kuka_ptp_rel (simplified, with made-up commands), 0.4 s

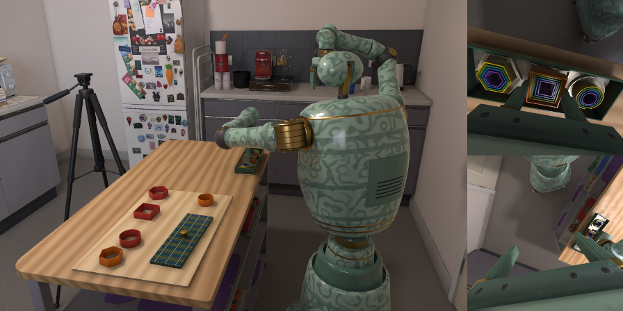R joints 151 34 -91 101 -95 135 -157, 387 -140 394, 0 0 -100, 0 100 0, 110. L joints 88 24 -77 81 113 -115 142, 582 127 35, 1 0 -100, -76 65 -1, 60. Torso joints 224. Base. Camera -877 953 695, 83 -42 -36, -46 -89 -2

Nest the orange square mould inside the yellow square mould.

L: PTP_REL {A1 -0.62, A2 -0.15, A3 -0.03, A4 -0.42, A5 -0.92, A6 0.70, A7 -0.67}
L: GRIP(55.8)
